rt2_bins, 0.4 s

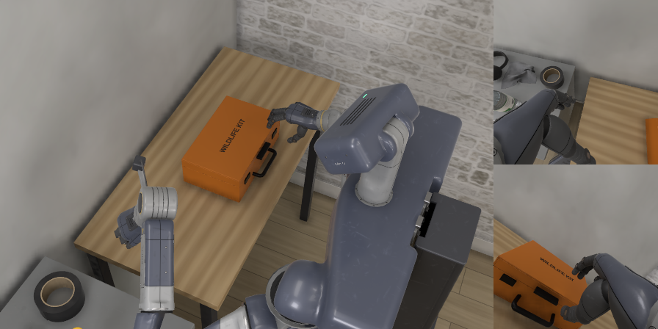R 379 -432 997, 51 0 -86, 86 0 51, 59, tips 15 9 125, 24 84 125, 7 83 126, -10 40 66, -22 39 60. L 498 81 1140, -3 -59 -81, -76 -52 40, 96, tips 15 12 123, 21 -106 124, 4 -106 125, -13 -107 122, -28 -104 102. Base. Camera -43 728 2324, 27 -58 -77, -90 -43 1

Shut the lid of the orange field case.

0 108 128 153 128 125 129 98 128 128 128 128 128 128 128 128 128 128 128 128 128 128 128 128 128 128 128 128 128 0 128 128 128 128 128 128 128 128 128 128 128 128 128 128 128 128 128 128
